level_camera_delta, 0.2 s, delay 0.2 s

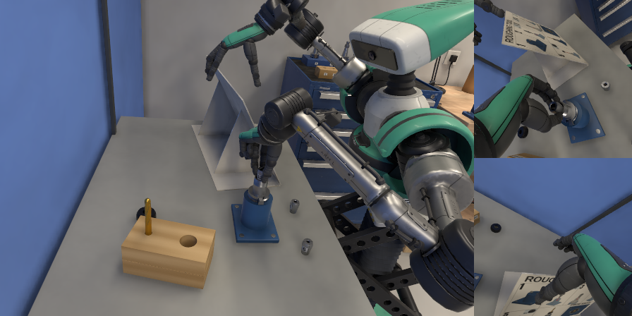R 19 241 806, 0 100 0, -100 0 9, 96, tips 15 -12 123, 21 106 124, 4 106 125, -13 107 122, -28 104 102. L 99 391 629, 1 100 0, 25 0 -97, 17, tips 16 -29 124, 24 -62 126, 6 -60 126, -10 -43 55, -22 -42 50. Base. Camera 1392, 6 50 87, 99 -11 0

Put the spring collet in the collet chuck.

L499482499500499500518t500511500i500488500m500488500r500501504l500502504
